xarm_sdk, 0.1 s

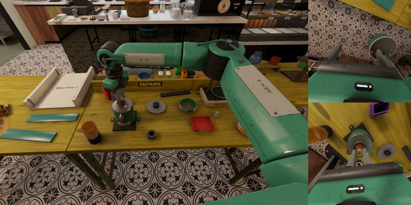R 613 63 163, -1 0 -100, 83 -56 0, 20. L 379 570 274, 0 0 -100, 0 -100 0, 110. Base. Head -10 44. Camera 135 -11 577, 71 -13 -70, -17 -99 0
right.set_servo_cartesian([612.7, 62.9, 162.7, -179.7, 0.4, 55.9])
right.set_gripper_position(154)
left.set_servo_cartesian([379.1, 570.5, 273.7, 179.9, 0.1, 0.0])
left.set_gripper_position(850)
base.move(0.0, 0.0, 0.0)
head.move(-9.9, 44.0)

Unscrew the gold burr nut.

right.set_servo_cartesian([612.5, 62.8, 162.8, -179.6, 0.2, 54.9])
right.set_gripper_position(0)
left.set_servo_cartesian([379.1, 570.4, 274.0, 179.9, 0.1, 0.0])
base.move(0.0, 0.1, 0.0)
head.move(-9.8, 44.0)
